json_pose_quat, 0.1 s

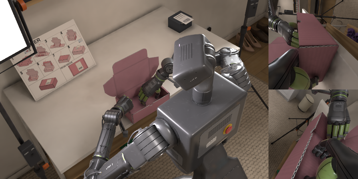R 424 -91 817, 16 0 -99, 10 99 2, 61, tips 13 9 123, 20 87 125, 4 84 125, -13 85 122, -27 87 109. L 475 55 834, 73 -12 -68, 8 99 -9, 17, tips 15 -35 122, 21 -69 125, 4 -67 125, -13 -64 122, -28 -64 109. Base. Camera -431 566 2017, 58 -38 -72, -62 -78 -9
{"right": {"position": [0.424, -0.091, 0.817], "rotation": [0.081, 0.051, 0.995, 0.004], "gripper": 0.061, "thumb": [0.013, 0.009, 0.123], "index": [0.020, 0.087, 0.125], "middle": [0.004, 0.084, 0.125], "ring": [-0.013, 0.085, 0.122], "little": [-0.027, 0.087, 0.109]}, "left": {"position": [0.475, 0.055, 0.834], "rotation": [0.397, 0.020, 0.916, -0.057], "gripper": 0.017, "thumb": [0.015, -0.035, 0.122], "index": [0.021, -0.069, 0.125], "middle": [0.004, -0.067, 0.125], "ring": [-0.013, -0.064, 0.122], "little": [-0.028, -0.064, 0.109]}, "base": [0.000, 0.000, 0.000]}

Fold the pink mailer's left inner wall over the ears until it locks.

{"right": {"position": [0.422, -0.094, 0.805], "rotation": [0.075, 0.048, 0.996, 0.001], "gripper": 0.059, "thumb": [0.015, 0.010, 0.124], "index": [0.021, 0.085, 0.126]}, "left": {"position": [0.477, 0.057, 0.834], "rotation": [0.392, -0.002, 0.914, -0.106], "gripper": 0.002, "thumb": [0.018, -0.054, 0.116], "index": [0.020, -0.054, 0.121], "middle": [0.004, -0.059, 0.123], "ring": [-0.012, -0.059, 0.121], "little": [-0.028, -0.063, 0.109]}}
